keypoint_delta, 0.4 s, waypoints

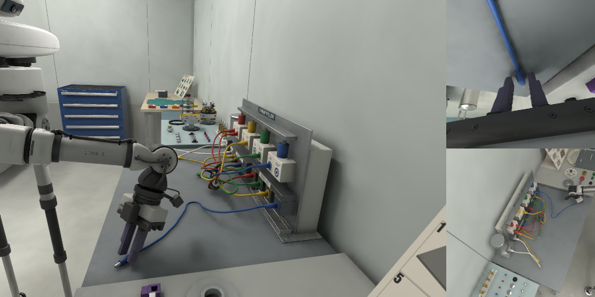R -191 417 471, -27 90 -36, 81 0 -59, 25. Base. Camera 1240, 2 32 95, 100 -5 0

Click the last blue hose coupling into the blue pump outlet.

R500505500520500485480500514 B500500500
